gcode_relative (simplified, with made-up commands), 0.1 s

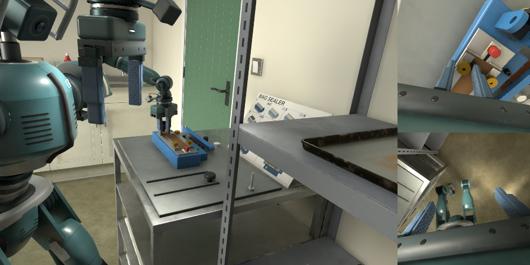R 379 -173 383, 0 0 -100, 0 -100 0, 110. L 216 537 101, 1 1 -100, 56 83 1, 31. Base. Camera 577 -549 481, -18 93 -31, 98 21 5

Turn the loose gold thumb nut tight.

T2 G91 G1 X0.0 Y0.0 Z0.0 A0.0 B0.0 C5.7 S31.4
